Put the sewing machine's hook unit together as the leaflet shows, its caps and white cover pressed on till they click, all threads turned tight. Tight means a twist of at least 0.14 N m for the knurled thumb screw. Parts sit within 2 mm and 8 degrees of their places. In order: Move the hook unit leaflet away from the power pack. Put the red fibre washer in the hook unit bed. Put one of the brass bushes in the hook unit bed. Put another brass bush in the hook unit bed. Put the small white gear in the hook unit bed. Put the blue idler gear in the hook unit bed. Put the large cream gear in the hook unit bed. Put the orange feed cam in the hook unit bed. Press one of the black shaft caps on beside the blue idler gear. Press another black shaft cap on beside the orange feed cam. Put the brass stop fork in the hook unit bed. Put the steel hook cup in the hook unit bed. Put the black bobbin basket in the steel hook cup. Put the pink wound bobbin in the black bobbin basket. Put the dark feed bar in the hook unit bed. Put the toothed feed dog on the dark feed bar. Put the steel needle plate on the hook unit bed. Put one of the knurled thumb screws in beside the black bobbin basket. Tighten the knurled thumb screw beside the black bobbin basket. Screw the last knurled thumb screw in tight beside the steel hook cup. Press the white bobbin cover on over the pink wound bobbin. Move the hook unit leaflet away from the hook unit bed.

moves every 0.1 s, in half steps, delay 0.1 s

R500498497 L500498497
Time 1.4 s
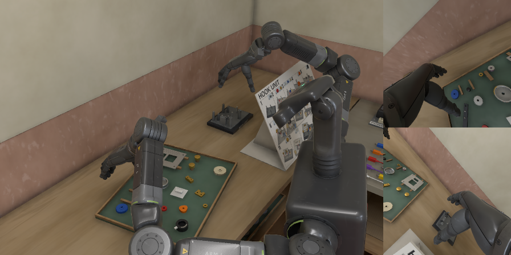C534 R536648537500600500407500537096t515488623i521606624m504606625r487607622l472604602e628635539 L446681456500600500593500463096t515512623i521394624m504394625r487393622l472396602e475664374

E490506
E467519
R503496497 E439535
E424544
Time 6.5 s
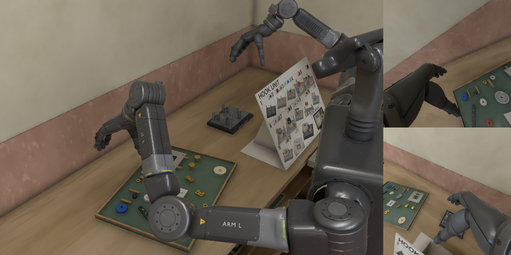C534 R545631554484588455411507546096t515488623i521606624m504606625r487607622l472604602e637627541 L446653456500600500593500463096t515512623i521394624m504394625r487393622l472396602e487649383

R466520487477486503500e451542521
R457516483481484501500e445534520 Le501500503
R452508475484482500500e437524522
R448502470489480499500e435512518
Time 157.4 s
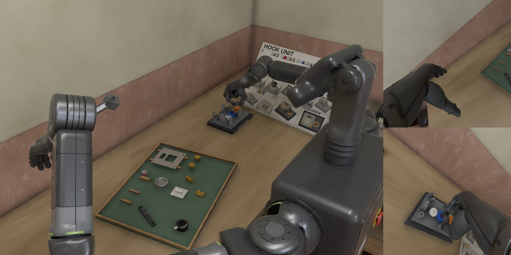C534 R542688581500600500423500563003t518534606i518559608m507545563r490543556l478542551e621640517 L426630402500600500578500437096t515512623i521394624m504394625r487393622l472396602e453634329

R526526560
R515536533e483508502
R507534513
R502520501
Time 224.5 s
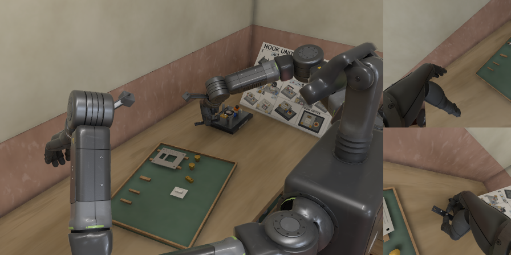C534 R512686543500600500483500598002t518533607i519557609m507545563r490542557l478542552e593618523 L437630410500600500578500437096t515512623i521394624m504394625r487393622l472396602e463634337

B506456500
B505465500
B503475500
B502485500
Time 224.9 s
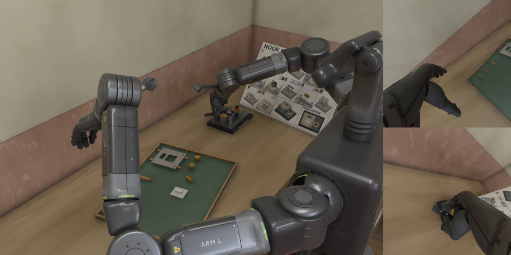C534 R520686557500600500483500599002t518533607i519557609m507545563r490542557l478542552e601618537 L445630423500600500578500437096t515512623i521394624m504394625r487393622l472396602e472634350

hold
hold
hold
hold
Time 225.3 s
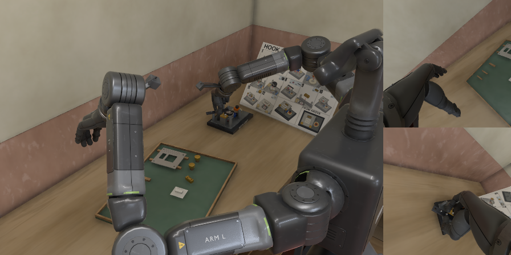C534 R520686557500600501483499598002t518533607i519557609m507545563r490542557l478542552e602617538 L445630423500600500578500437096t515512623i521394624m504394625r487393622l472396602e472635351

hold
R507498511500494500500
R509498518500486500500
R511496527500476500500
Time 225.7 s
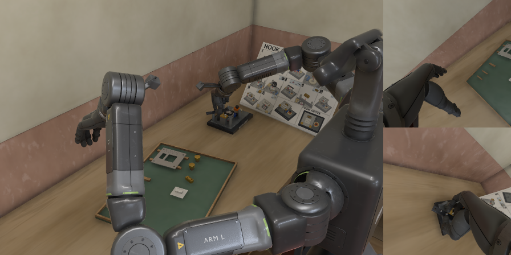C534 R521686559500600500479500598002t518533607i519557609m507545563r490542557l478542552e603618538 L445630424500600500578500437096t515512623i521394624m504394625r487393622l472396602e472634351

R515498535500468500500
R517498542502462501500
R519498546499460502500
R518498548499460502500
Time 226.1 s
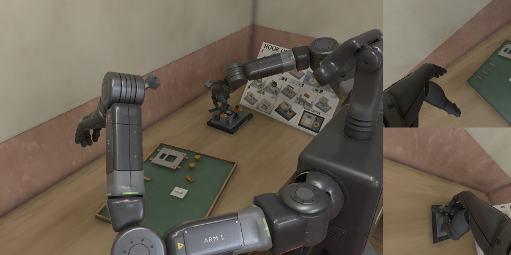C534 R523686566500600500456500590002t518533607i519557609m507545563r490542557l478542552e612620540 L445630424500600500578500437096t515512623i521394624m504394625r487393622l472396602e472634351

R519498546499462502500
R517498545500462500500e534506502
R517498542500460500500e530504501
R514500537500460500500
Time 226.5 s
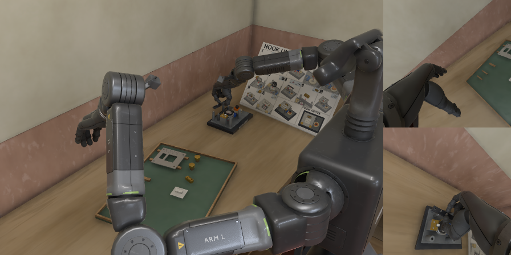C534 R526686575501600500434501575002t518533607i519557609m507545563r490542557l478542552e619622541 L445630424500600500578500437096t515512623i521394624m504394625r487393622l472396602e472635351

R513504531500462503500t502508496r500501499l500500499
R513514529502472501500
R513526526502482501500
R507534516
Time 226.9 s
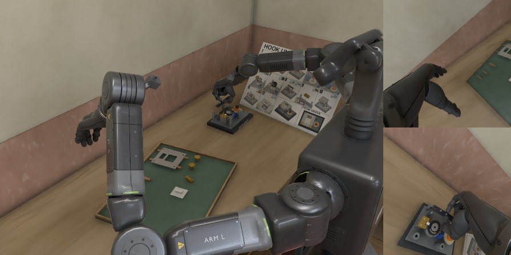C534 R528689581500600500421500561003t519533607i519557609m507545563r490543556l478542551e621625542 L445630424500600500578500437096t515512623i521394624m504394625r487393622l472396602e472635351

R504534508
R502522501
hold
hold
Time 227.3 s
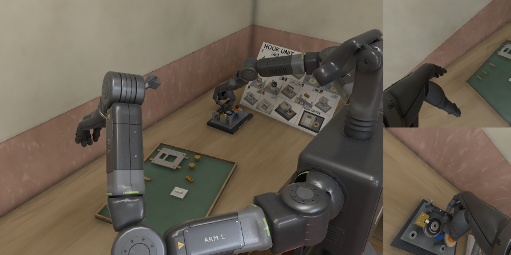C534 R529694583500600500420500560002t519533607i519557609m507545563r490543556l478542551e621628542 L445630424500600500578500437096t515512623i521394624m504394625r487393622l472396602e472635351

hold
hold
R501498498
R500498497
hold
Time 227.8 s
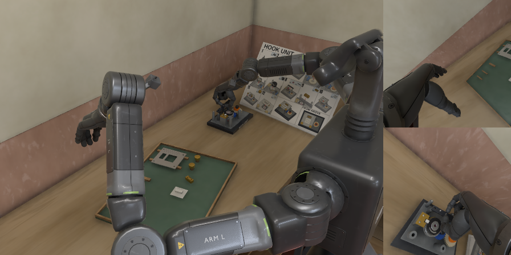C534 R529694583500600500420500560002t519533607i519557609m507545563r490543556l478542551e621628542 L445630424500600500578500437096t515512623i521394624m504394625r487393622l472396602e472635351

hold
hold
R501500498492496504500
R503504500482492506500
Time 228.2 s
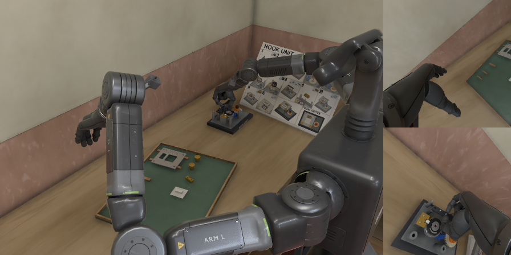C534 R529694582500600500420500560003t519533607i519557609m507545563r490543556l478542551e621628542 L445630424500600500578500437096t515512623i521394624m504394625r487393622l472396602e472635351

R503506503480492509500
R502506501482492509500
hold
R501498498496498502500
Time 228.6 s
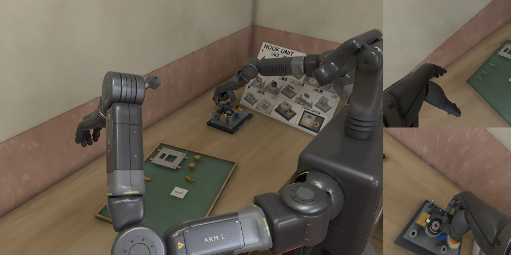C534 R529696582495599487417503555003t519533607i519557609m507545563r490543556l478542551e621632542 L445630424500600500578500437096t515512623i521394624m504394625r487393622l472396602e472635351

R501496498
hold
hold
R501498498496498502500
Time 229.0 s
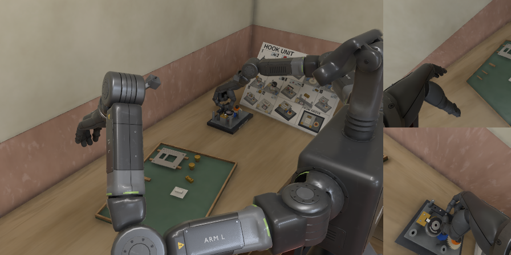C534 R529696582495599486416503555003t519533607i519557609m507545563r490543556l478542551e621632542 L445630424500600500578500437096t515512623i521394624m504394625r487393622l472396602e472635351

R501500498491494505500
R501504498489492507500
R501506498
R501506498
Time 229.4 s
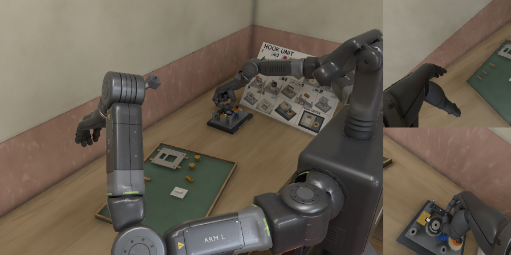C534 R528697582492598481414503552003t519533607i519557609m507545563r490543556l478542551e620635542 L445630424500600500578500437096t515512623i521394624m504394625r487393622l472396602e472635351

hold
Rt500505498i501496498
Rt499500500i500499500
Rt500499500i500501500
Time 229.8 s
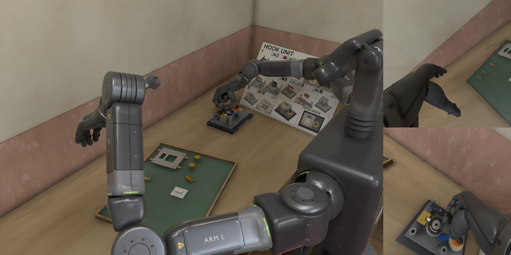C534 R528697582492598481414503552003t519533607i519557609m507545563r490543556l478542551e620635542 L445630424500600500578500437096t515512623i521394624m504394625r487393622l472396602e472635351

Rt500498500i500502500
Rt500498500i499503500
Rt499500500i499504500m500499505r500498504l501499504
Rt499502499i499502499m500498507r500499504l500499503
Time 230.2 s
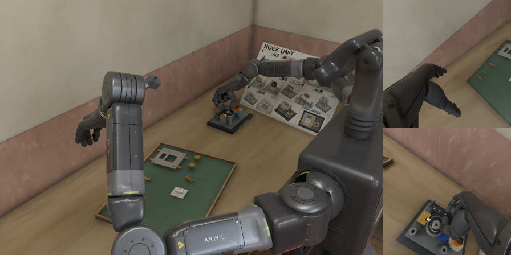C534 R528697582492598481414503552006t519531607i518560609m507544564r490542557l478541552e620635542 L445630424500600500578500437096t515512623i521394624m504394625r487393622l472396602e472635351

Rt499502499m500499509r500498507l501498506
Rl500500503
Rm499501504r500500504l500500503
Rr500500502l500500502
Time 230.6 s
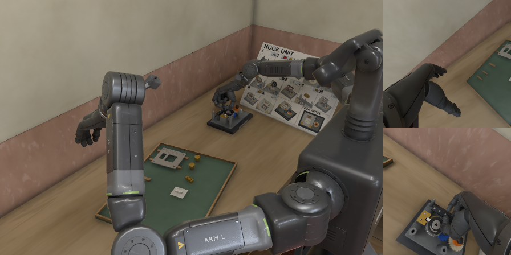C534 R528697582492598481414503551004t518533606i518561608m506543573r490541564l478540557e620635542 L445630424500600500578500437096t515512623i521394624m504394625r487393622l472396602e472635351

R501494498r500500502
R501478498m500500501
R501460496t500497500i500503500r500500501l501500501e503476500
R495450483500496500500
R491456467500492500500
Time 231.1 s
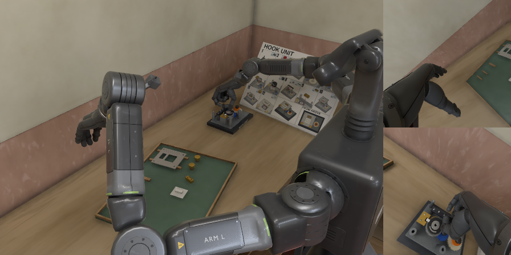C534 R528693582492598481414503551006t518531606i518563608m506543574r490540566l479540559e621631542 L445630424500600500578500437096t515512623i521394624m504394625r487393622l472396602e472634351

R483474442502482501500l500499501
R475490426503472503500
R471502412505466504500
R468504407505464504500
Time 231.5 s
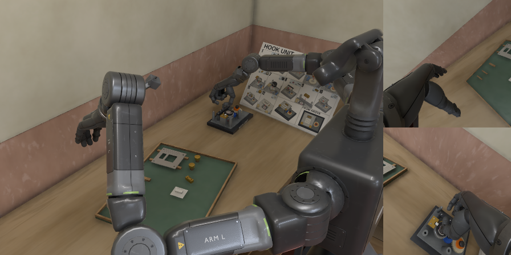C534 R525689573493598481409502542008t518530606i518564608m506543574r490540566l479539560e622630542 L445630424500600500578500437096t515512623i521394624m504394625r487393622l472396602e472634351

R467504401505464504500e487498500
R467504401505464504500
R466506400505466504500
R467506401505466504500
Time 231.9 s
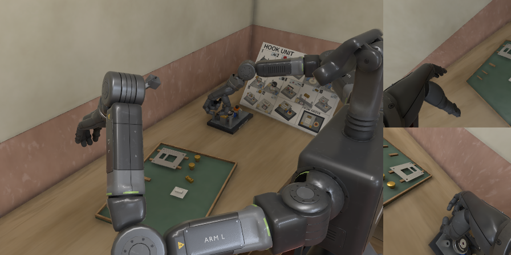C534 R518690552496599484401498516008t518530606i518564608m506543574r490540566l478539560e619631542 L445630424500600500578500437096t515512623i521394624m504394625r487393622l472396602e472634351

R467506401505466504500
R467506401505464504500e458502497
R467506401506464502500
R467504401506464502500
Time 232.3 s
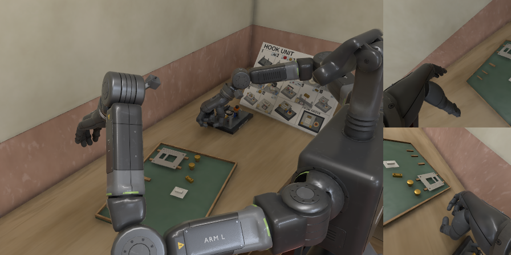C534 R511692533497599486400496492008t518530606i518564608m506543574r490540566l478539560e612631541 L445630424500600500578500437096t515512623i521394624m504394625r487393622l472396602e472634351

R467504401506466502500
R469504402506466502500e446502490
R467506401507466501500e439500486
R467506401507464501500e434500483
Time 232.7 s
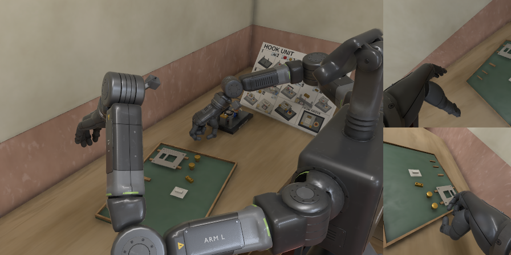C534 R504693514499600491405496469008t518530606i518564608m506543574r490540566l478539560e601632540 L445630424500600500578500437096t515512623i521394624m504394625r487393622l472396602e472634351

R468506399507464501500e434506480
R469504402506466502500e432504476
R470506406509466502500e430504472
R473506413509468502500e434504470
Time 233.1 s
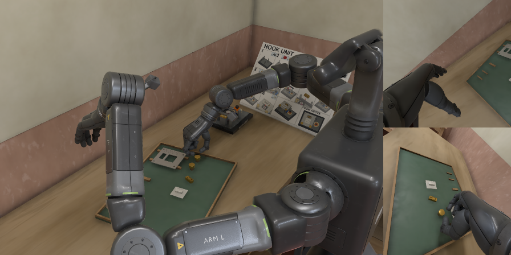C534 R498695495500600495415498447008t518530606i518564608m506543574r490540566l478539560e588633535 L445630424500600500578500437096t515512623i521394624m504394625r487393622l472396602e472634351

R478512428507474501500e443510472
R485520449504482501500e461514478
R493530474e477518487
R497532487e486518491
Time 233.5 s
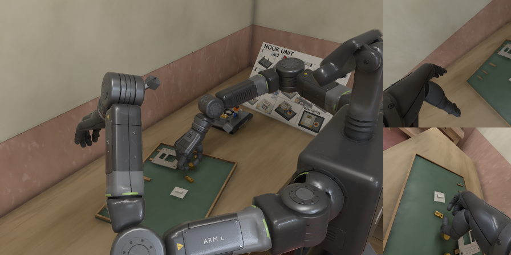C534 R493698482500600500425500434008t518530606i518564608m506543574r490540566l478539560e579635530 L445630423500600500578500437096t515512623i521394624m504394625r487393622l472396602e472634351

R503522497e491514495
R503508497e498506499
R503500500e500502500
Re500500500
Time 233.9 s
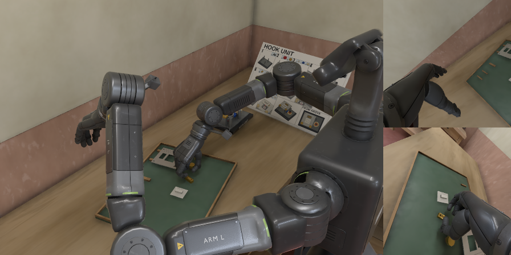C534 R493702481500600500425500434008t518530606i518564608m506543574r490540566l478539560e579636530 L445630424500600500578500437096t515512623i521394624m504394625r487393622l472396602e472634351

hold
R503504500
R503514500
R503524500
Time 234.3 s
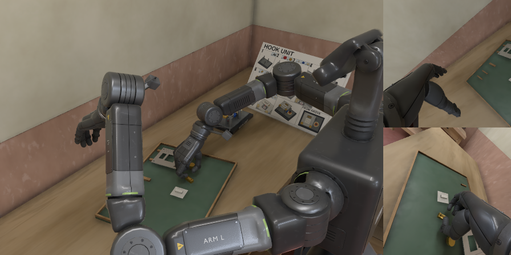C534 R493703481500600500425500434008t518530606i518564608m506543574r490540566l478539560e578637530 L445630424500600500578500437096t515512623i521394624m504394625r487393622l472396602e472634351

R502524501
R502522501
R503520503
R504514501
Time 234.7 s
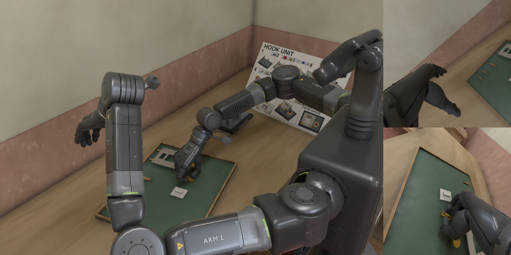C534 R493708481500600500425500434008t518530606i518564608m506543574r490540566l478539560e578640530 L445630424500600500578500437096t515512623i521394624m504394625r487393622l472396602e472634351

hold
hold
hold
Rt499505500i500495500
hold
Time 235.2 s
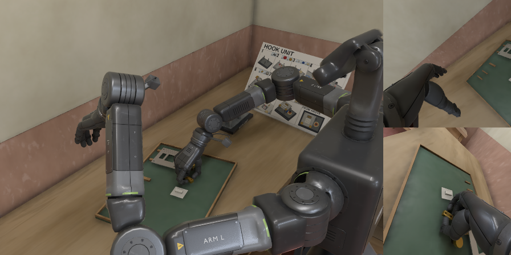C534 R493709481500600500425500434007t518531606i518563608m506543574r490540566l478539560e578641530 L445630424500600500578500437096t515512623i521394624m504394625r487393622l472396602e472634351

Rt500504500i501495500
Ri500495500
Rt500498499i500499499
Rt500500498i500497498m500500498r500500499l500501498
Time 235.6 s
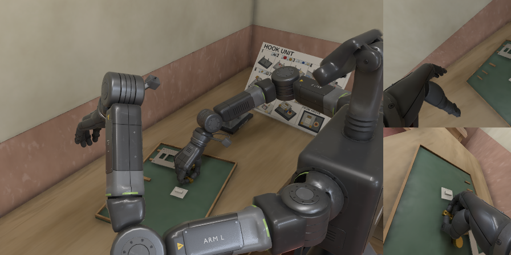C534 R493709481500600500425500434002t517533607i518559609m506543574r490540566l478539560e578641530 L445630424500600500578500437096t515512623i521394624m504394625r487393622l472396602e472634351

Rt501503498i501496497m500500497r500500497l501500497
Ri501497498m500500497l501501497
Rt501504499i501496499m500500497r500500497l501501497
Rt500504499m500500497r500500497
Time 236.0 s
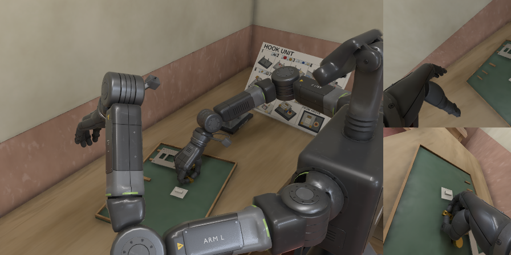C534 R493709481500600500425500434002t518534606i519558608m506543570r490540563l479540556e578641530 L445630424500600500578500437096t515512623i521394624m504394625r487393622l472396602e472634351

Rm500500497r500500497l500500498
Ri501495498m500500497r500500497l500500498
Rt500505498m500500497l500500498
Rm500500497r500501497l500501498
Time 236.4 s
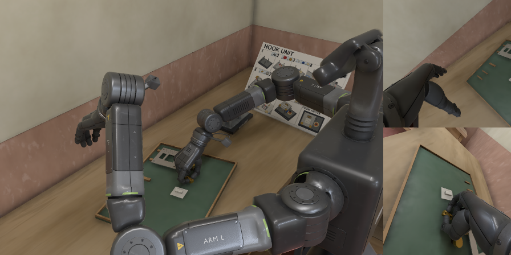C534 R493709481500600500425500434001t518534606i519558608m506543566r490540559l479540554e578641530 L445630424500600500578500437096t515512623i521394624m504394625r487393622l472396602e472634351

hold
R502500501m500501498l500501498
R503500503r499501499
hold
hold
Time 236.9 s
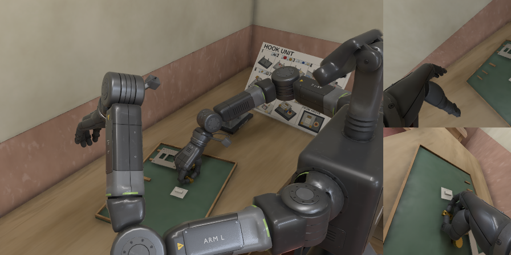C534 R493709481500600500425500434002t518534606i519558608m506544564r490542557l478541551e578641530 L445630424500600500578500437096t515512623i521394624m504394625r487393622l472396602e472634351

R503480500t500504499i500494497m500501499r500501499
R503458503
R507432513e511464509
R513428529500502500500e524460515
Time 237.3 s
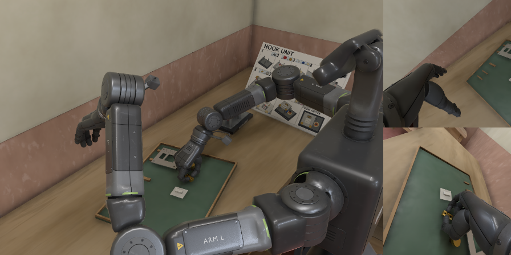C534 R493704482500600500425500434002t518533607i518557608m506545563r490542556l478541551e579637531 L445630424500600500578500437096t515512623i521394624m504394625r487393622l472396602e472634351

R519444544500514500500e532466518
R523470557498528499500e542470521
R531486576498538499500
R534488595500542500500
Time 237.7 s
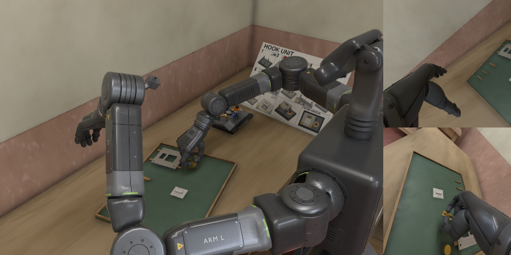C534 R496696491500600500417500444003t518533607i518557608m506545563r490543556l478541551e588631535 L445630424500600500578500437096t515512623i521394624m504394625r487393622l472396602e472635351

R538488603500542500500
R539490607500542500500e568484521
R538490606500542500500e561482516
R536490604500542500500e557484513
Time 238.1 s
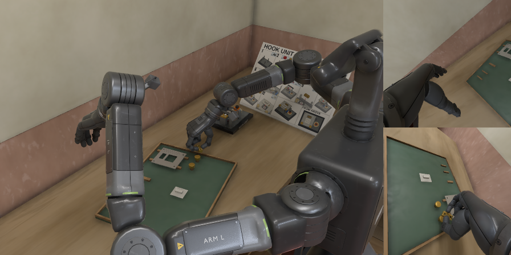C534 R503694511500600499405500470003t518533607i518557608m506545563r490543556l478541551e601628539 L445630424500600500578500437096t515512623i521394624m504394625r487393622l472396602e472635351

R538488603501542498500
R539490607503544500500
R538490606503544500500
R538490606500542500500e543490504
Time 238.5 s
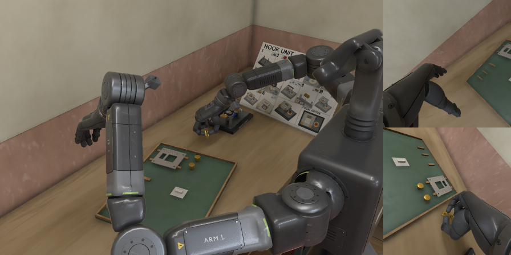C534 R510692532500600500400500498003t518533607i518557608m506545563r490543556l478541551e612626541 L445630424500600500578500437096t515512623i521394624m504394625r487393622l472396602e472634351

R538488603500542500500
R538488603500542500500
R538488603501542498500
R538490606501542498500
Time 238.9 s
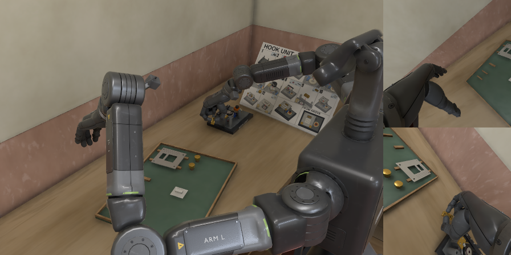C534 R517690552500600499404500527003t518533607i518557608m506545563r490543556l478541551e618625541 L445630424500600500578500437096t515512623i521394624m504394625r487393622l472396602e472635351

R538490606503542500500e516496500
R536490601502542501500e508492499
R530496581502536501500
R523506560500528500500
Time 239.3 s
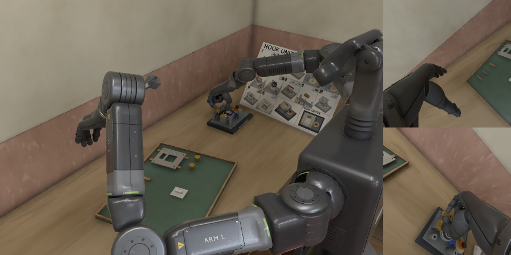C534 R524689572500600500415500553003t518533607i518557608m506545563r490543556l478541551e620625541 L445630424500600500578500437096t515512623i521394624m504394625r487393622l472396602e472634351

R515522535501516498500
R508530519
R503524505t501506497i501496498
hold
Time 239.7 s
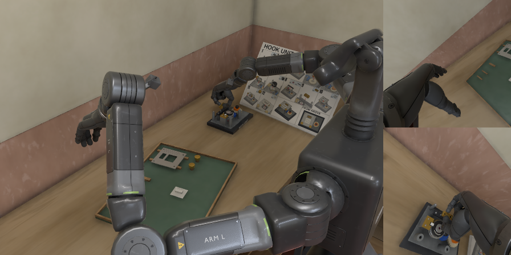C534 R527694579501600500421501561003t518533607i518557608m506545563r490543556l478541551e619627542 L445630424500600500578500437096t515512623i521394624m504394625r487393622l472396602e472634351

hold
hold
hold
hold
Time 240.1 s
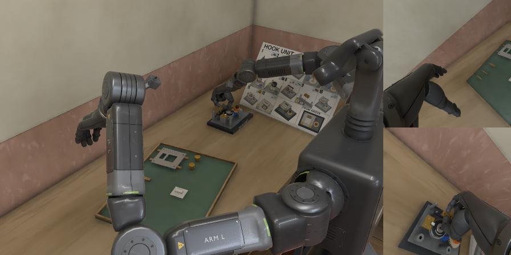C534 R527694579501600500421500561002t518534607i519557608m506545563r490543556l478541551e619627542 L445630424500600500578500437096t515512623i521394624m504394625r487393622l472396602e472634351

R500496497
hold
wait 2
R500496500490500500500
R500496500480498499500
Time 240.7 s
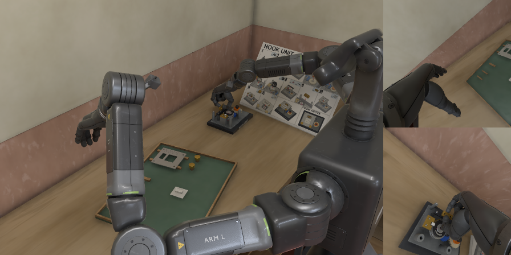C534 R527694579501600498421502561002t518534607i519557608m506545563r490543556l478541551e619627542 L445630424500600500578500437096t515512623i521394624m504394625r487393622l472396602e472634351

R499498502474498497500
R500500500477498497500
R500498500486498499500
hold
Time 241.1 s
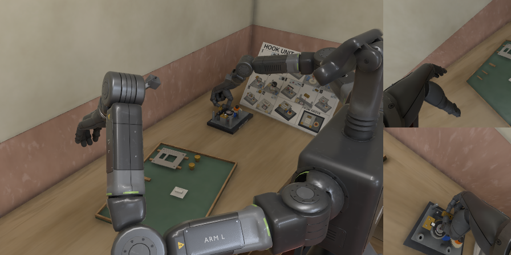C534 R526694579503599484420512559002t518534607i519557608m506545563r490543556l478541551e616629542 L445630424500600500578500437096t515512623i521394624m504394625r487393622l472396602e472634351

hold
hold
hold
R501500498
R501506498
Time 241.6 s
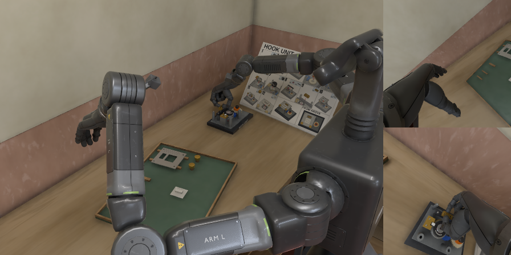C534 R526694579502599483420512558002t518534607i519557608m506545563r490543556l478541551e616629542 L445630424500600500578500437096t515512623i521394624m504394625r487393622l472396602e472634351

R501510498
R501510498499500502500
R501506498
hold
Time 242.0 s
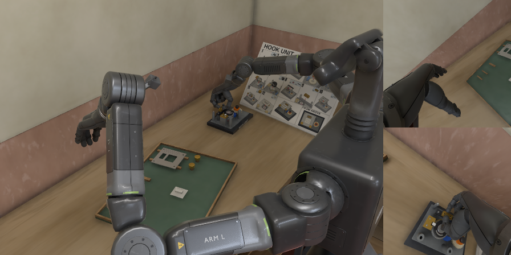C534 R526696579502599483420512558002t518534607i519557608m506545563r490543556l478541551e615630542 L445630424500600500578500437096t515512623i521394624m504394625r487393622l472396602e472634351

Rt500503498i500498499
R501498498t500499500i500499500
Ri500501500
Rt500498500i500502500
